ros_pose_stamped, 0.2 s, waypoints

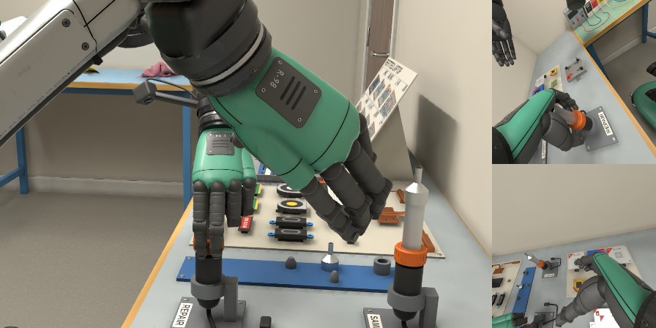R 536 -226 271, 4 75 -66, 88 -34 -33, 96, tips 15 -12 123, 21 106 124, 4 106 125, -13 107 122, -28 104 102. L 449 2 113, -1 1 -100, -4 100 1, 44, tips 15 -17 125, 23 -76 126, 6 -76 126, -10 -41 64, -22 -39 57. Camera 479 -702 402, 2 96 -26, 100 -2 2
right_pose: {position: {x: 0.5364, y: -0.2265, z: 0.2715}, orientation: {x: -0.786, y: -0.463, z: -0.225, w: 0.343}}
right_gripper: {position: 0.0960}
right_thumb: {thumb_x: 0.0149, thumb_y: -0.0120, thumb_z: 0.1231}
right_index: {index_x: 0.0211, index_y: 0.1056, index_z: 0.1242}
right_middle: {middle_x: 0.0039, middle_y: 0.1063, middle_z: 0.1253}
right_ring: {ring_x: -0.0125, ring_y: 0.1067, ring_z: 0.1216}
right_little: {little_x: -0.0281, little_y: 0.1044, little_z: 0.1022}
left_pose: {position: {x: 0.4487, y: 0.0020, z: 0.1131}, orientation: {x: 0.018, y: -1.000, z: -0.006, w: 0.003}}
left_gripper: {position: 0.0435}
left_thumb: {thumb_x: 0.0153, thumb_y: -0.0175, thumb_z: 0.1246}
left_index: {index_x: 0.0234, index_y: -0.0760, index_z: 0.1258}
left_middle: {middle_x: 0.0060, middle_y: -0.0759, middle_z: 0.1257}
left_ring: {ring_x: -0.0098, ring_y: -0.0413, ring_z: 0.0636}
left_little: {little_x: -0.0215, little_y: -0.0391, little_z: 0.0570}

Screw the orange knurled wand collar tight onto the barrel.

right_pose: {position: {x: 0.5370, y: -0.2267, z: 0.2712}, orientation: {x: -0.786, y: -0.462, z: -0.225, w: 0.343}}
left_pose: {position: {x: 0.4485, y: 0.0041, z: 0.1127}, orientation: {x: 0.200, y: -0.980, z: -0.006, w: 0.004}}
left_gripper: {position: 0.0434}
left_thumb: {thumb_x: 0.0155, thumb_y: -0.0169, thumb_z: 0.1246}
left_index: {index_x: 0.0233, index_y: -0.0759, index_z: 0.1258}
left_middle: {middle_x: 0.0060, middle_y: -0.0760, middle_z: 0.1257}
left_ring: {ring_x: -0.0098, ring_y: -0.0412, ring_z: 0.0650}
left_little: {little_x: -0.0213, little_y: -0.0392, little_z: 0.0574}
